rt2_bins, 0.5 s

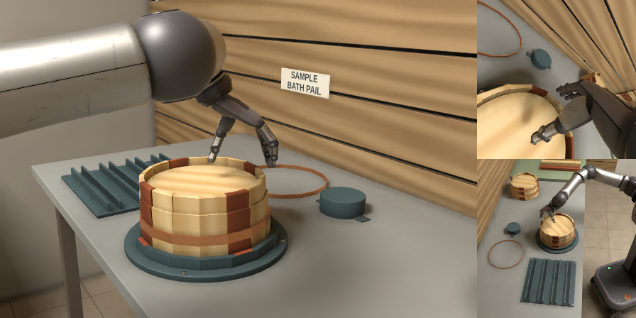R 591 -234 136, -4 5 -100, 57 -82 -6, 81, tips 12 -11 103, 18 88 105, 3 89 105, -11 90 102. Base. Camera -98 -646 380, 82 50 -29, 52 -85 0

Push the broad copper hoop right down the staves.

0 79 194 129 114 118 102 0 128 128 128 128 128 128 128 128 128 128 128 128 128 128 128
